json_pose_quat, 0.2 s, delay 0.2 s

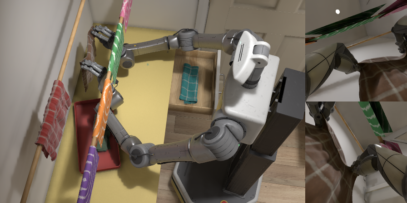R 786 -166 1076, 92 -9 39, -38 13 92, 0, tips 18 45 135, 26 55 136, 5 52 136, -11 51 131. L 750 12 1079, 91 -14 40, 41 4 -91, 0, tips 18 -46 135, 19 -58 136, 5 -54 136, -11 -51 131. Base. Camera 161 788 2441, 16 -45 -88, -94 -33 0
{"right": {"position": [0.786, -0.166, 1.076], "rotation": [0.643, 0.391, 0.390, 0.531], "gripper": 0.000, "thumb": [0.018, 0.045, 0.135], "index": [0.026, 0.055, 0.136], "middle": [0.005, 0.052, 0.136], "ring": [-0.011, 0.051, 0.131]}, "left": {"position": [0.750, 0.012, 1.079], "rotation": [0.576, -0.336, 0.432, -0.607], "gripper": 0.000, "thumb": [0.018, -0.046, 0.135], "index": [0.019, -0.058, 0.136], "middle": [0.005, -0.054, 0.136], "ring": [-0.011, -0.051, 0.131]}, "base": [0.000, 0.000, 0.000]}

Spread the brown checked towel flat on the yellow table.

{"right": {"position": [0.795, -0.227, 1.063], "rotation": [0.623, 0.426, 0.410, 0.512], "thumb": [0.021, 0.074, 0.122], "index": [0.020, 0.036, 0.128], "middle": [0.006, 0.043, 0.131], "ring": [-0.011, 0.052, 0.131]}, "left": {"position": [0.757, -0.048, 1.066], "rotation": [0.549, -0.365, 0.465, -0.591], "thumb": [0.021, -0.076, 0.120], "index": [0.021, -0.038, 0.128], "middle": [0.005, -0.042, 0.130], "ring": [-0.012, -0.052, 0.131]}}
